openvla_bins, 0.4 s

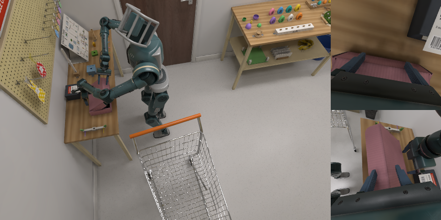R -518 -223 1805, -19 92 33, -89 -2 -45, 52. L -664 -98 1853, -12 52 85, -17 -85 49, 110. Base. Camera 2412, -4 -49 -87

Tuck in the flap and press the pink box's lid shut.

129 127 133 129 132 134 121 136 131 136 128 128 128 255 128 128 128
